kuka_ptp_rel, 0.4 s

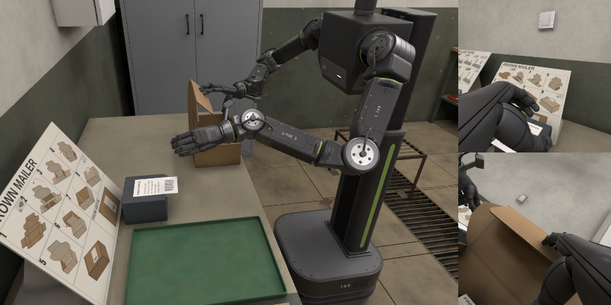R joints 38 46 -70 118 -37 -42 89, 537 -61 945, 70 31 -64, 58 26 77, 81, tips 13 -31 89, 17 107 92, 3 114 89, -11 114 85, -25 104 72. L joints 26 33 -27 98 -11 -43 104, 667 241 968, 75 -40 -52, -62 -70 -36, 39, tips 13 -14 105, 18 -65 105, 4 -65 105, -10 -66 102, -23 -67 91. Torso joints 725. Base. Camera 682 1033 1398, -16 -85 -51, -98 18 2

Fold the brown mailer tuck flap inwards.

R: PTP_REL {A1 -0.29, A2 0.74, A3 0.19, A4 0.99, A5 -0.13, A6 -0.18, A7 0.23}
R: GRIP(80.2)
R: SET_thumb({thumb_x -0.1, thumb_y 2.8, thumb_z 1.7})
R: SET_index({index_x 0.4, index_y 0.4, index_z 0.3})
R: SET_middle({middle_x 0.2, middle_y -4.0, middle_z 2.8})
R: SET_ring({ring_x 0.1, ring_y -4.0, ring_z 3.1})
R: SET_little({little_x 0.7, little_y -3.7, little_z 4.4})
L: GRIP(39.0)
